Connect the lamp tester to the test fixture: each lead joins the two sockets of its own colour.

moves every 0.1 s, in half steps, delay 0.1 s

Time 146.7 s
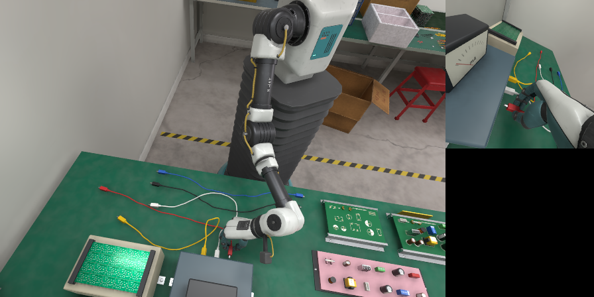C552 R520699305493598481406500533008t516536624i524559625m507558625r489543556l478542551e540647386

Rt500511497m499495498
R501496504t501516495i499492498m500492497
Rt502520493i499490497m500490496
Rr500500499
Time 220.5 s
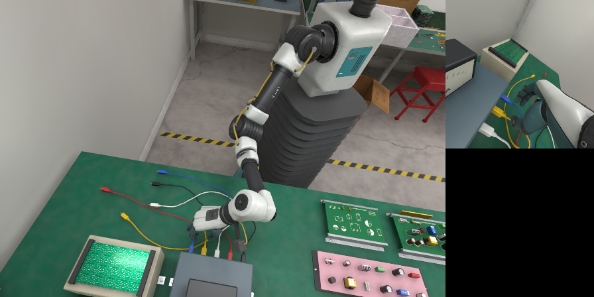C552 R497688310493599490400493506028t515526624i524569625m506568625r490540566l478539559e531652394

R544478516513460506500
R544480516514460504500
R544484516514460504500
R544490516513460506500
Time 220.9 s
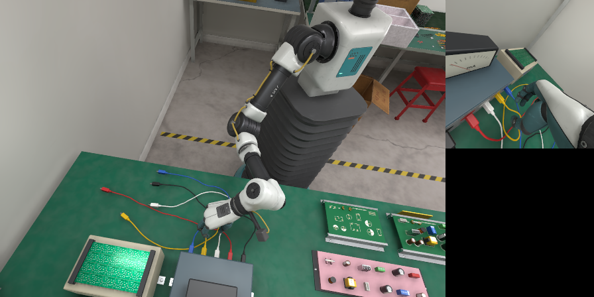C552 R506685314491600498404491475028t515526624i524569625m506568625r490540566l478539559e529655401

R544494516513460506500
R545498518512460504500
R544498516512460504500
R545500518513460506500
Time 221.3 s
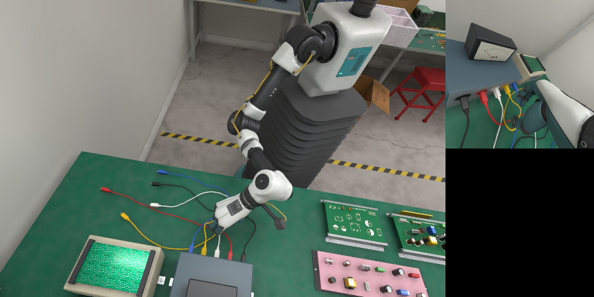C552 R514684317487599503415491449028t515526624i524569625m506568625r490540566l478539559e530657406

R544500516513460506500
R544500516513460506500
R542502517512462504500
R535506515510468503500
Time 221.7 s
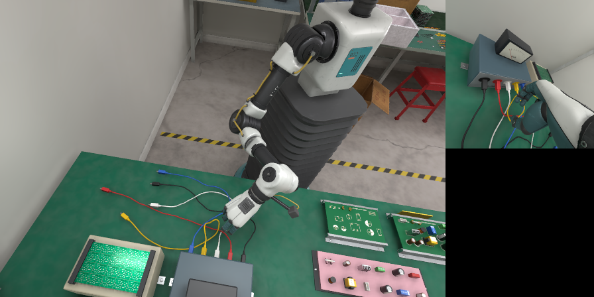C552 R522685320482598508432493427028t515526624i524569625m506568625r490540566l478539559e533660410

R524504508507476502500
R512502504
hold
R503498501500500500500
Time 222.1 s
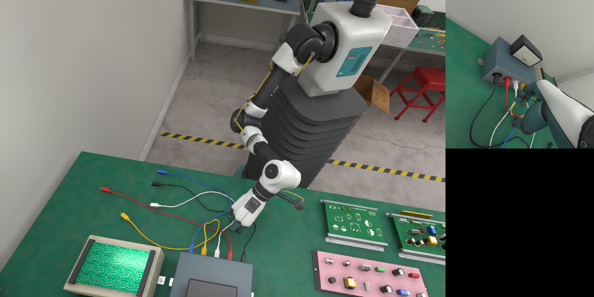C552 R525686321480598509440495420028t515526624i524569625m506568625r490540566l478539559e533661412

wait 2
B499499500
B498496500
B496492500
B494487500
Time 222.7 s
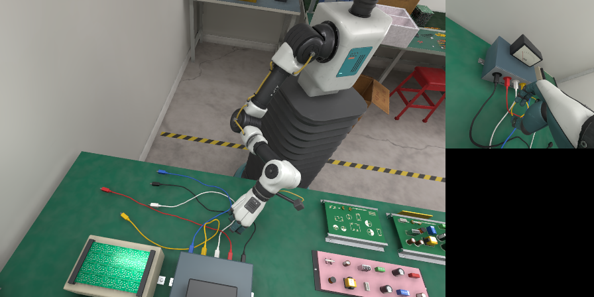C552 R525686321480597509440495420028t515526624i524569625m506568625r490540566l478539559e531661413

B492483501
B491479501
B489475501
B487472500
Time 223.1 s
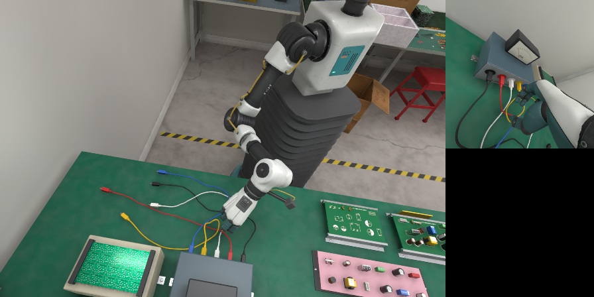C552 R516686322480598509440495420028t515526624i524569625m506568625r490540566l478539559e522661414

B485469500
B484466501
B482463501
B482461501
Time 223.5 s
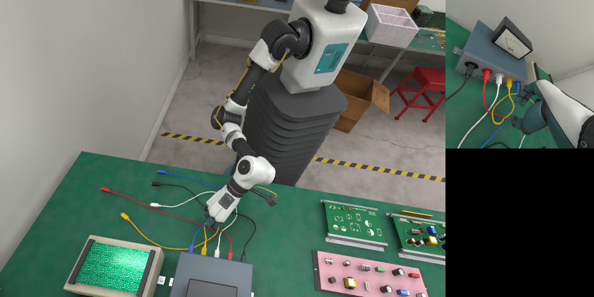C552 R502686324480597509440495420028t515526624i524569625m506568625r490540566l478539559e507661416

B481459501
B481458501
B480457501
B479457501
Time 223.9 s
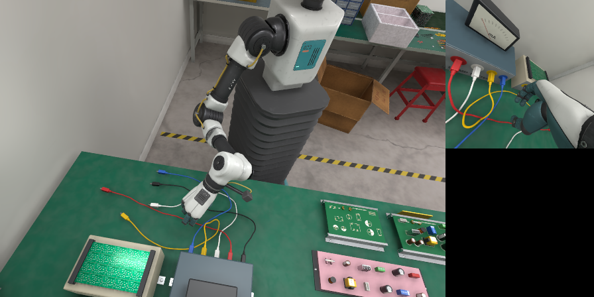C552 R484686327480598509440495420028t515526624i524569625m506568625r490540566l478539559e489661419

B479456501
B480457501
B480458501
B481459501
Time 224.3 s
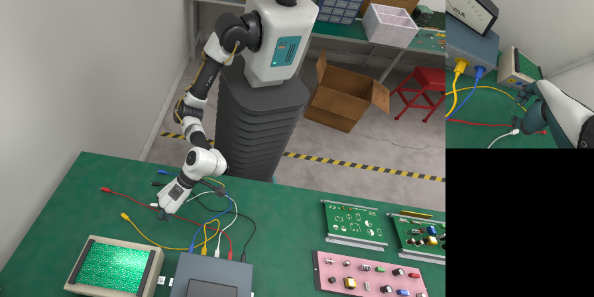C552 R464686330480598509441495420028t515526624i524569625m506568625r490540566l478539559e469661421

B481460501
B482462500
B483465500
B485467501
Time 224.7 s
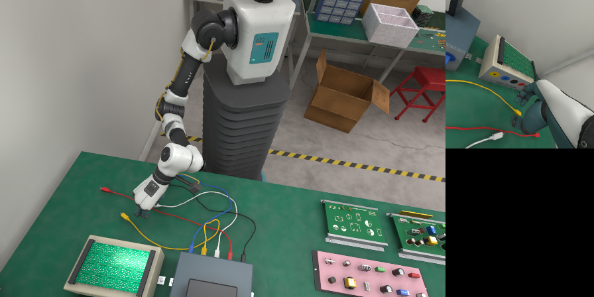C552 R447686332480598509441495420028t515526624i524569625m506568625r490540566l478539559e452661424

B486470501
B488474501
B490477500
B491481500
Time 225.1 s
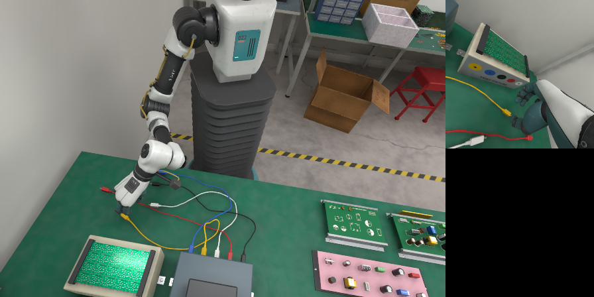C552 R435686334480598509441495420028t515526624i524569625m506568625r490540566l478539559e442661425

B493485500
B495489501
B497494501
hold
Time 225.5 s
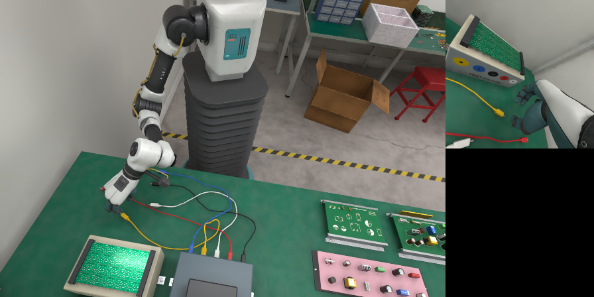C552 R428686335480598509441495419028t515526624i524569625m506568625r490540566l478539559e434661426

hold
hold
hold
hold
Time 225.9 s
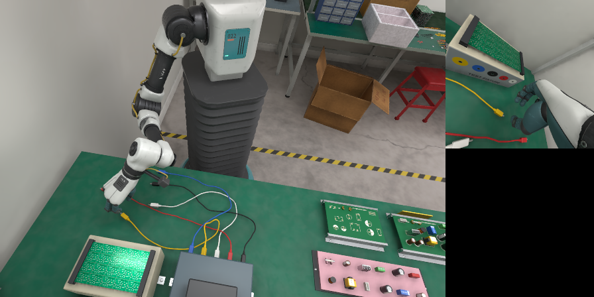C552 R428686335480598509441495419028t515526624i524569625m506568625r490540566l478539559e434661426

hold
hold
hold
hold
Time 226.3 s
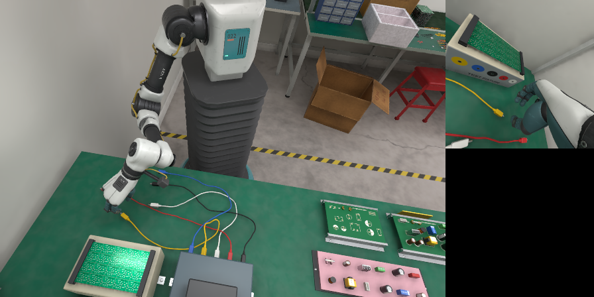C552 R428686335480598509441495419028t515526624i524569625m506568625r490540566l478539559e434661426

R503504501e496504499
R501520502e494520500
R501538502e493536498
R501546502e491546499
R502538499e490542495
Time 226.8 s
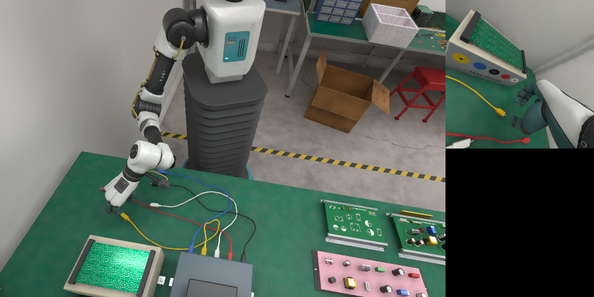C552 R428692335480597509441495419028t515526624i524569625m506568625r490540566l478539559e434667427

R502524499e490530495
R502506499
hold
hold
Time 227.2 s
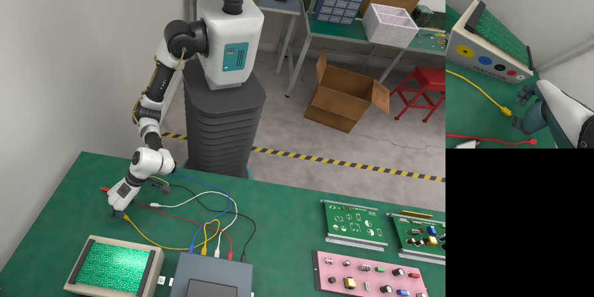C552 R428696335480598509441495419028t515526624i524569625m506568625r490540566l478539559e433671426

hold
hold
R496514499
R491532497
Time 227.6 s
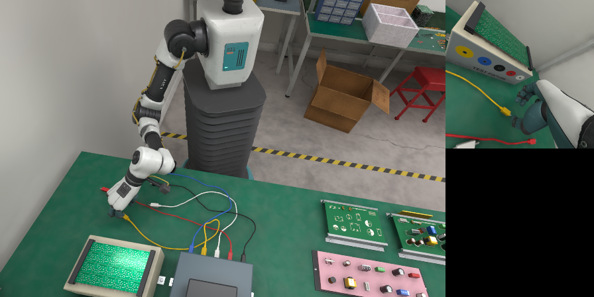C552 R428696335480598509441495419028t515526624i524569625m506568625r490540566l478539559e433671426

R485550494
R485558494
R488558496500498500500
R493548498
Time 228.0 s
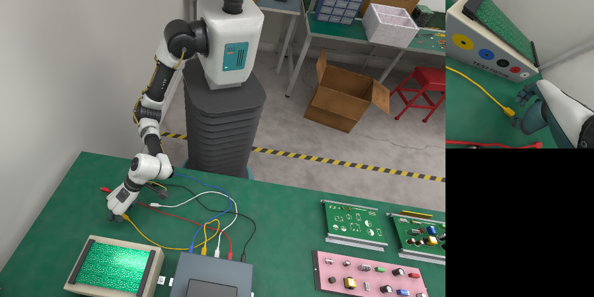C552 R425706334480597509441495419028t515526624i524569625m506568625r490540566l478539559e434672428

R498534501
R501518502
R501506502
hold
